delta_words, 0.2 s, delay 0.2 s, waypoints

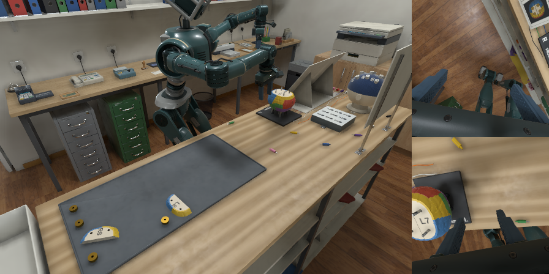R 282 468 1063, 9 99 8, -73 12 -67, 56. L 319 358 1529, 0 100 0, -12 0 -99, 110. Base. Camera 642, -1 56 83, 100 2 0

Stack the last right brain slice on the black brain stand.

R left 121 down 27 near 133 tipnear 1 ccw 14 tipleft 1 L right 0 tipaway 0 B500500500
